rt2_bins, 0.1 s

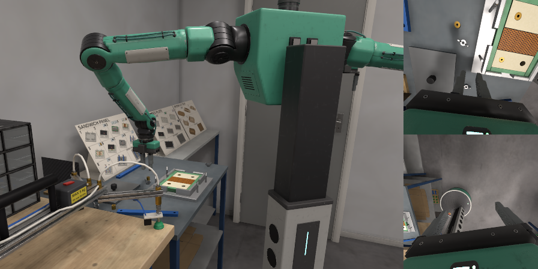R 285 -487 462, 0 0 -100, -35 -94 0, 110. L 315 479 110, -2 -1 -100, -57 -82 2, 24. Base. Camera -882 582 550, 93 -28 -24, -28 -96 2

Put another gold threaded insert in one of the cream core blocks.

0 128 128 128 128 128 128 0 128 128 128 128 128 128 199 129 126 131
